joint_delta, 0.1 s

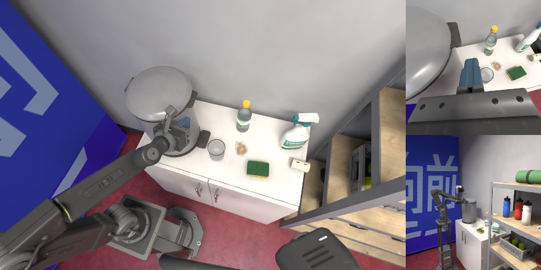R joints 17 -25 145 -49 -5 -141, 342 -123 372, 88 -19 -44, -15 -98 13, 0. Camera 43 -334 973, 41 21 -89, 32 -94 -8

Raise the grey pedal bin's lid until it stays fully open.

R574523513305402635501
